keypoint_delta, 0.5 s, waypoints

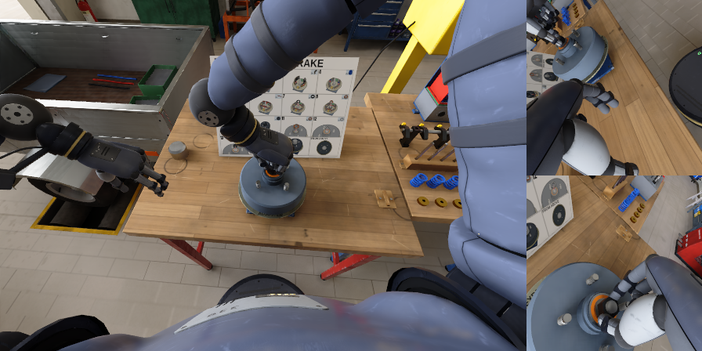R 26 387 288, 1 100 1, 100 -1 3, 9, tips 17 31 123, 15 63 125, 7 45 62, -10 43 56, -22 42 51. L -290 406 235, 0 100 0, -100 0 4, 75, tips 15 -2 124, 24 -92 125, 6 -92 125, -10 -40 66, -21 -39 60. Base. Head -7 56. Camera 1393, 0 83 56, 100 0 0

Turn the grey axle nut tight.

R501499500507501500489501498t500526490i505471487r499500500l501499501 L501500501504500499495500500t500500500i500500500m500500500r500500500l500500500 B500500500 E500500
